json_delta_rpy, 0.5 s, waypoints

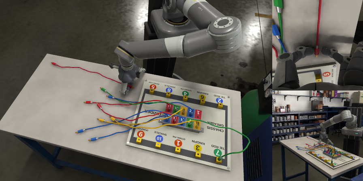R 263 -301 6, -4 3 -100, -78 62 5, 22, tips 0 -24 158, 30 125 157, 0 22 160, -30 125 157. Base. Camera 910 -408 919, -55 12 -83, 22 97 0

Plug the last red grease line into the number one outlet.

{"arm": {"position": {"x": 0.1, "y": -0.6, "z": 0.4}, "rotation": {"roll": 0.0, "pitch": 0.0, "yaw": -0.6}, "grip": 0.05, "thumb": {"thumb_x": 0.0, "thumb_y": 6.4, "thumb_z": 0.0}, "index": {"index_x": 0.0, "index_y": -0.6, "index_z": -0.1}, "middle": {"middle_x": 0.0, "middle_y": -9.1, "middle_z": 0.0}, "ring": {"ring_x": 0.0, "ring_y": 0.0, "ring_z": -0.1}}}
